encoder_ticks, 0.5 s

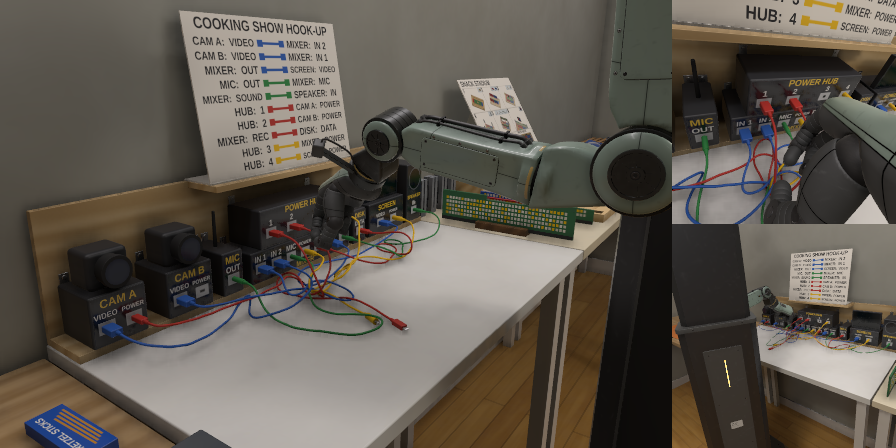R joints 57 -10 109 -14 -61 54, 327 -397 118, 35 -5 -93, -19 -98 -1, 10, tips 22 36 129, 23 77 130, 8 52 89, -13 48 80. Torso joints 821. Base. Camera 624 500 426, -33 -90 -27, -94 35 -1
2692,1938,3290,1892,1358,2662,10,22,36,129,23,77,130,8,52,89,-13,48,80,821,0,0,2048

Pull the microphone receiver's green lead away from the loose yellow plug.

2831,1867,3304,2222,1407,2160,10,22,36,129,23,76,130,8,53,89,-13,48,79,821,0,0,2048
